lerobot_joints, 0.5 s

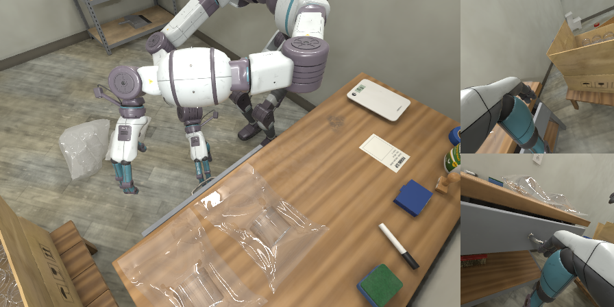R joints 96 13 -83 91 -138 39 -141, 707 303 656, -1 34 -94, 65 72 25, 119, tips 21 -14 152, 30 129 154, 6 129 155. L joints -43 142 79 78 63 -84 87, 951 289 912, -1 0 -100, -72 -70 1, 119, tips 21 14 152, 29 -130 153, 6 -130 154. Torso joints 281. Camera 1011 772 1544, -39 -43 -81, -75 67 1
{"right_j1.pos": 95.5, "right_j2.pos": 13.3, "right_j3.pos": -82.9, "right_j4.pos": 90.5, "right_j5.pos": -137.6, "right_j6.pos": 38.8, "right_j7.pos": -140.9, "right_grip.pos": 100, "right_thumb_x.pos": 21.4, "right_thumb_y.pos": -13.7, "right_thumb_z.pos": 151.9, "right_index_x.pos": 30.2, "right_index_y.pos": 128.9, "right_index_z.pos": 153.8, "right_middle_x.pos": 5.7, "right_middle_y.pos": 129.2, "right_middle_z.pos": 154.7, "left_j1.pos": -43.5, "left_j2.pos": 142.2, "left_j3.pos": 78.7, "left_j4.pos": 78.5, "left_j5.pos": 62.5, "left_j6.pos": -84.1, "left_j7.pos": 86.7, "left_grip.pos": 100, "left_thumb_x.pos": 21.5, "left_thumb_y.pos": 14.0, "left_thumb_z.pos": 151.8, "left_index_x.pos": 29.5, "left_index_y.pos": -129.7, "left_index_z.pos": 153.2, "left_middle_x.pos": 5.5, "left_middle_y.pos": -130.1, "left_middle_z.pos": 154.5, "t1.pos": 281.4}

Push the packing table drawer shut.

{"right_j1.pos": 96.0, "right_j2.pos": 4.2, "right_j3.pos": -83.3, "right_j4.pos": 82.4, "right_j5.pos": -139.5, "right_j6.pos": 38.9, "right_j7.pos": -140.1, "right_grip.pos": 100, "right_thumb_x.pos": 21.2, "right_thumb_y.pos": -13.5, "right_thumb_z.pos": 151.9, "right_index_x.pos": 30.3, "right_index_y.pos": 131.8, "right_index_z.pos": 152.9, "right_middle_x.pos": 6.6, "right_middle_y.pos": 132.4, "right_middle_z.pos": 154.0, "left_j1.pos": -43.5, "left_j2.pos": 142.1, "left_j3.pos": 78.7, "left_j4.pos": 78.5, "left_j5.pos": 62.5, "left_j6.pos": -84.1, "left_j7.pos": 86.8, "left_grip.pos": 100, "left_thumb_x.pos": 21.9, "left_thumb_y.pos": 14.2, "left_thumb_z.pos": 151.3, "left_index_x.pos": 29.5, "left_index_y.pos": -130.5, "left_index_z.pos": 153.6, "left_middle_x.pos": 5.6, "left_middle_y.pos": -129.7, "left_middle_z.pos": 154.1, "t1.pos": 281.5}
